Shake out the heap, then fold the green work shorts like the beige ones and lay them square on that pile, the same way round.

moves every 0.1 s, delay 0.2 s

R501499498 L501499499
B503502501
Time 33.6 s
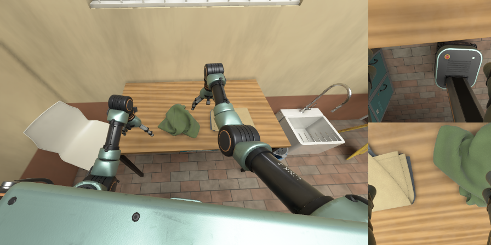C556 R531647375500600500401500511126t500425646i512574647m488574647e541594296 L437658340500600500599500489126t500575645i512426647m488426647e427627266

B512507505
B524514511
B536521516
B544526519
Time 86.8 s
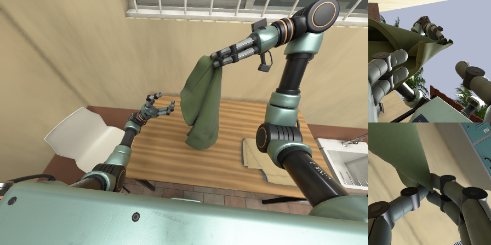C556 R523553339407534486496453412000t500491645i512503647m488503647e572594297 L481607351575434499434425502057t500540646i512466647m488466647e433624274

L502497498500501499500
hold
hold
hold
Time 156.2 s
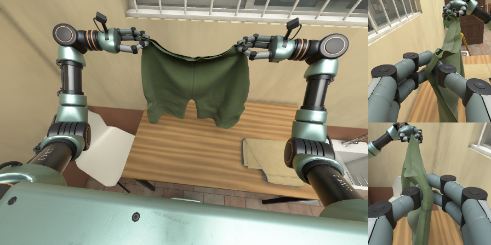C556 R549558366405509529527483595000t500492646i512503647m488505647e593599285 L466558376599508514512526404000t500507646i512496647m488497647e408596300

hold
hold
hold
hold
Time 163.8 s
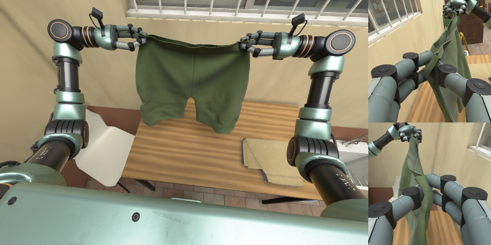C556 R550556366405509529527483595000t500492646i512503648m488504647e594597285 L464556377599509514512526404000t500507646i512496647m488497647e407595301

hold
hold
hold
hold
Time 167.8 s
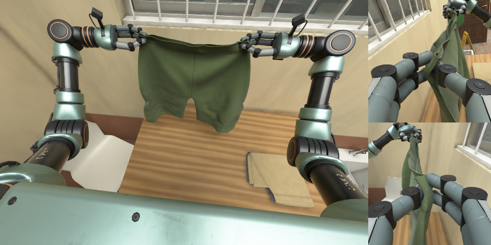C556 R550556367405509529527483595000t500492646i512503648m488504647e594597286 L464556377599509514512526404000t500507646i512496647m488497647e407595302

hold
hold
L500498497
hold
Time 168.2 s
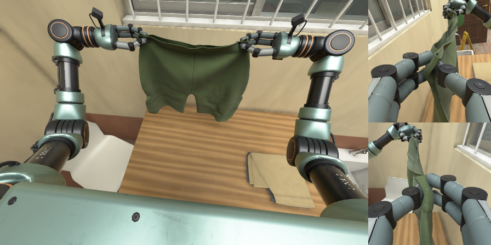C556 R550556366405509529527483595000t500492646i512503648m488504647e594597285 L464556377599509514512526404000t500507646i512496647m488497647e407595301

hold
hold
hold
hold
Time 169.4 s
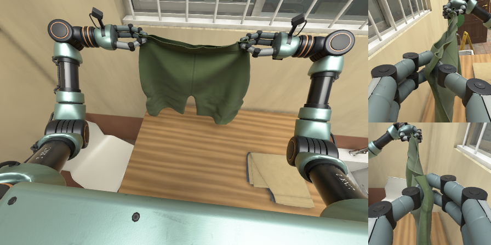C556 R550556367405509529527483595000t500492646i512503648m488504647e594597285 L464556377599509514512526404000t500507646i512496647m488497647e407595301

hold
hold
hold
hold
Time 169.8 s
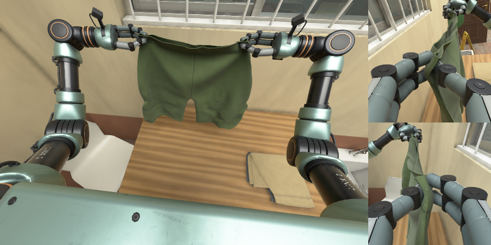C556 R550556367405509529527483595000t500492646i512503648m488504647e594597285 L464556377599509514512526404000t500507646i512496647m488497647e407595301

hold
hold
hold
hold
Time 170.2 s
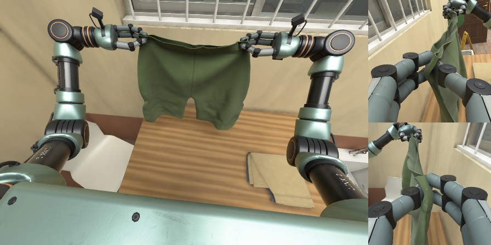C556 R550556367405509529527483595000t500492646i512503648m488504647e594597285 L464556377599509514512526404000t500507646i512496647m488497647e407595301

hold
hold
hold
hold
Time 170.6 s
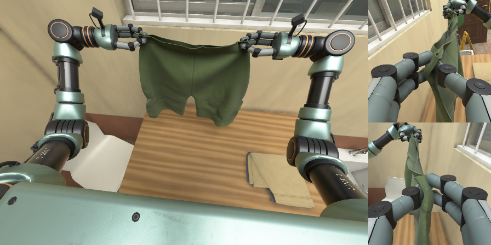C556 R550556367405509529527483595000t500492646i512503648m488504647e594597285 L464556377599509514512526404000t500507646i512496647m488497647e407595301

hold
hold
hold
hold
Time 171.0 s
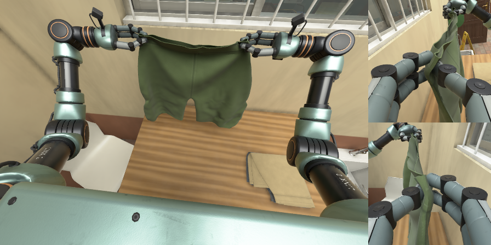C556 R550556367405509529527483595000t500492646i512503648m488504647e594597285 L464556377599509514512526404000t500507646i512496647m488497647e407595301

hold
hold
hold
hold
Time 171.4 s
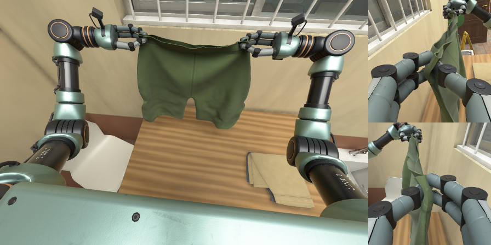C556 R550556367405509529527483595000t500492646i512503648m488504647e594597285 L464556377599509514512526404000t500507646i512496647m488497647e407595301

hold
hold
hold
hold
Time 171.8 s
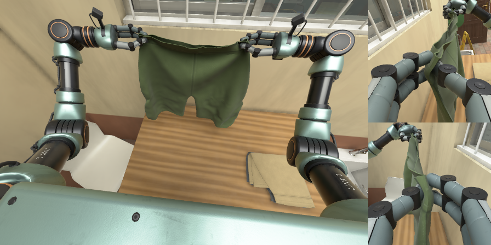C556 R550556367405509529527483595000t500492646i512503648m488504647e594597285 L464556377599509514512526404000t500507646i512496647m488497647e407595301

hold
hold
hold
hold
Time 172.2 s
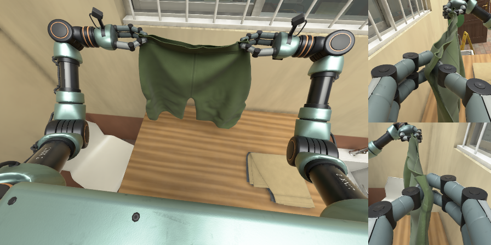C556 R550556367405509529527483595000t500492646i512503648m488504647e594597285 L464556377599509514512526404000t500507646i512496647m488497647e407595301

hold
hold
R503502508500503499500 L503502508500498501500
R506505519501506498500 L506505520500495502500
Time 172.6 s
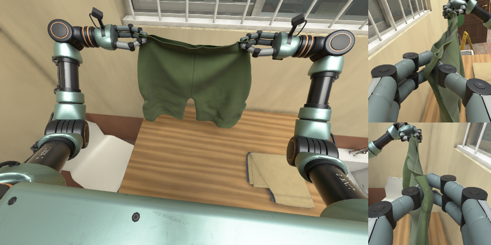C556 R550556367405509529527483595000t500492646i512503648m488504647e594597285 L464556377599509514512526404000t500507646i512496647m488497647e407595301

R510510532501510497500 L510510532499492502500
R512515540501514496500 L512514540499489502500
R511519541501516495500 L512519542499486503500
R510522536502517495500 L511521537500485504500
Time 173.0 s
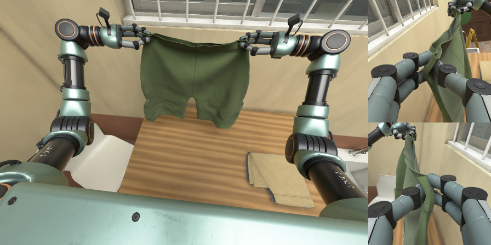C556 R552558373407510535532482593000t500492646i512503648m488504647e593595288 L466558383598510519516526405000t500507646i512496647m488497647e413593305

R507523525502518495500 L508523525500485504500
R504526513502517494500 L505525513500486505500
R501535499504509492500 L501535500503493506500
R499543489505500491500 L498543489506501508500
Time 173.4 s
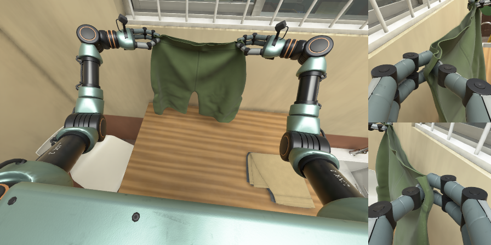C556 R557568391420516558554477581000t500492646i512503648m488504647e589597288 L471568401591515539534525410000t500507646i512496647m488497647e420595306

R499548482504496491500 L497549482507504508500
R498548479504495491500 L497547479507505508500
R498544475506493490500 L496543476508506508500
R498540472507491489500 L496540472509508509500
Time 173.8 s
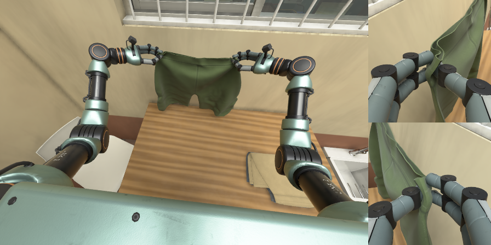C556 R557586389425521563554465577000t500492646i512504648m488504647e588606280 L471586399588522543534535413000t500507646i512496647m488497647e420603300

R498536468507491489500 L496537468509509509500
R497537464507491489500 L495537464510509509500
R496536461507491489500 L494536462509509509500
R496535460507491490500 L494534461509509508500
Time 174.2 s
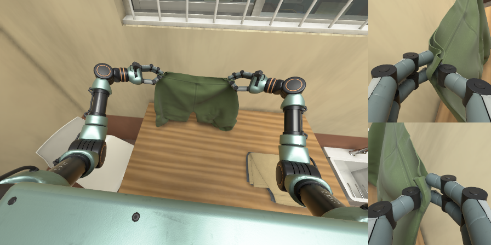C556 R556604378422527557539451578000t500492646i512504648m488504647e589614270 L470604388589528537520549415000t500507646i512496647m488497647e417611290

R497534460506492490500 L494534460508508508500
R497534460506492490500 L495534459508508508500
R497534459506492491500 L495534459508508508500
R497534459506491491500 L494534460509509508500
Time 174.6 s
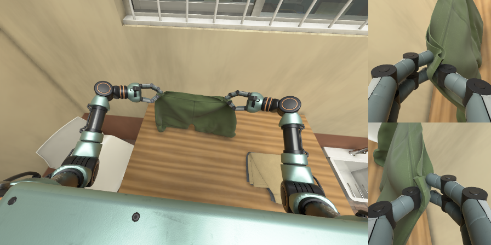C556 R554620362420534550522439576000t500492646i512504648m488504647e591620256 L468620372589534530503561421000t500507646i512496647m488497647e411617277

R497535459507490490500 L494535460509509507500
R497535460507490491500 L494535461509510507500
R497536461507490492500 L494536461508511507500
R497535461507489492500 L494535461508511506500
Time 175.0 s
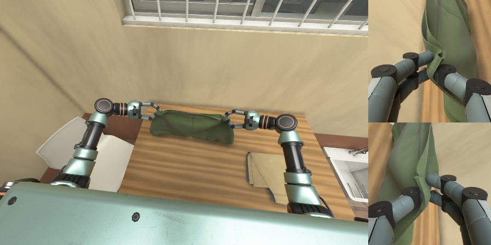C556 R552633348420539545507431572000t500492646i512504648m488504647e592623241 L466633358588540525489569429000t500507646i512496647m488497647e406621263

R497535461506489492500 L494535461508511506500
R497534461506489492500 L494534461508510506500
R497534460507489492500 L494534461509511506500
R497534460507489492500 L494534461509511506500
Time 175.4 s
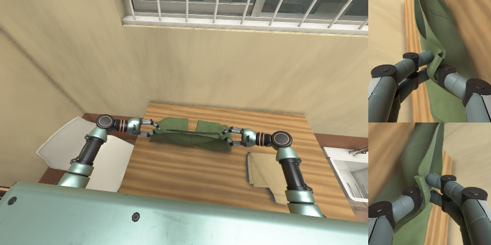C556 R550651329418545536485424563000t500492646i512504648m488504647e592624229 L464651339588545515471576442000t500507646i512496647m488496647e403622251

R497535459507488491500 L494535460509512507500
R497534459508487491500 L494534459509512507500
R497533459507488492500 L495533459509512506500
R496532459506489494500 L495532459508511505500
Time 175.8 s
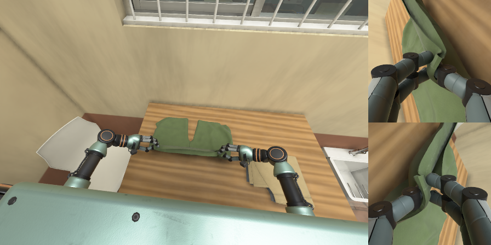C556 R548666313419551528467420551000t500492646i512504648m488504647e590624218 L462666323586551508456580459000t500507646i512496647m488496648e403622241

R496532458506490494500 L494532459507511505500
R496532458506489494500 L494532458507511505500
R496531457507488493500 L494531457508512505500
R496529457508488493500 L494529457509512505500
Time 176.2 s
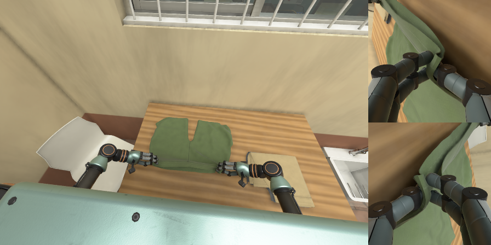C556 R546680296420557520452420536000t500492646i512504648m488504647e586623208 L460680306582557501445580477000t500507646i512496647m488496648e404621231

R496524456507488494500 L495524456508512504500
R496518456506490495500 L495518457507510503500
R497512463505492497500 L495511464506508502500
R498507473504494498500 L496507473504507502500
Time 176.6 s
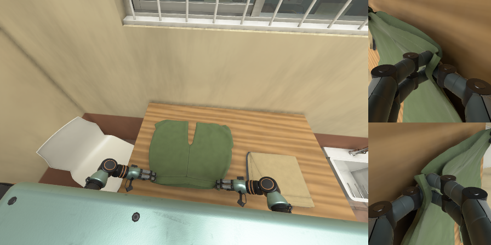C556 R544693277423562513440422517000t500492646i512503648m488504647e582621199 L458693288578562494438578497000t500507646i512496647m488496648e405619221

R499503486502496498500 L497503486502504501500
L499501495
hold
hold
